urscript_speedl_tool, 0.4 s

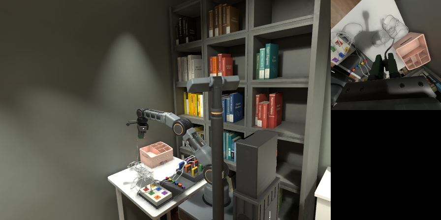R -210 434 1342, -19 97 16, -27 -21 94, 15. Base. Camera 762, -1 18 98, 100 6 0

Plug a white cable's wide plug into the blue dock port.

speedl(in_tool([0.001, 0.001, -0.004, -0.02, 0.01, 0.00]), a=5)
rq_move(254)
set_base([0.000, 0.000, 0.000])
